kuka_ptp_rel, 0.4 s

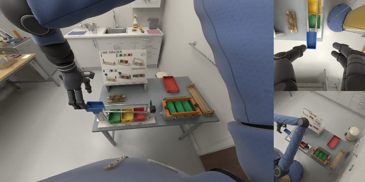R joints 122 -9 -91 114 -69 25 28, 405 304 362, -2 3 -100, -98 -17 1, 83, tips 0 -54 176, 15 52 178, -15 52 178. Torso joints 728. Base. Head 6 48. Camera 135 7 743, 67 7 -74, 10 -100 0

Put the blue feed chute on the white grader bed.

END
